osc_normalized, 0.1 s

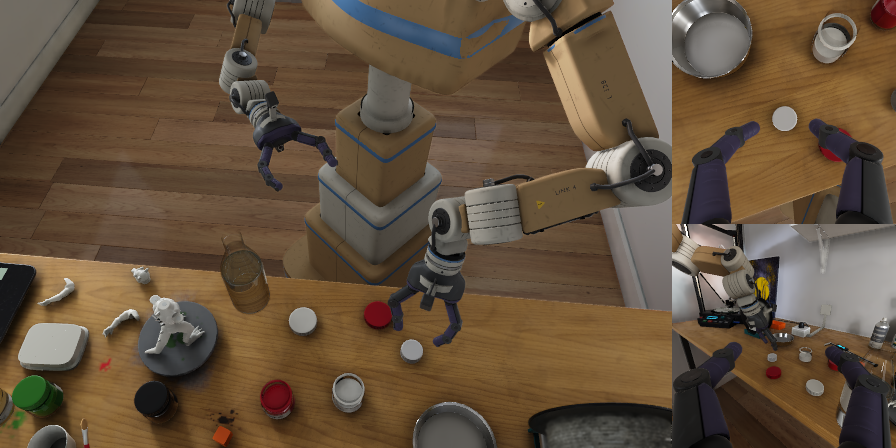R 338 108 221, 21 98 0, 98 -21 0, 95, tips 0 -56 146, 0 55 146. L 353 427 78, 38 18 -91, 42 -91 0, 55, tips 0 36 146, 0 -35 146. Camera 682 577 882, -38 -43 -82, -74 67 0

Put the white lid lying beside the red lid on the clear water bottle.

[0.000, 0.000, 0.000, 0.000, 0.000, 0.000, -0.51, 0.000, 0.000, 0.000, 0.000, 0.000, 0.000, 0.016, 0.005, -0.065, 0.000, 0.000, 0.000, 0.38, 0.000, -0.020, -0.003, 0.000, 0.025, -0.006]
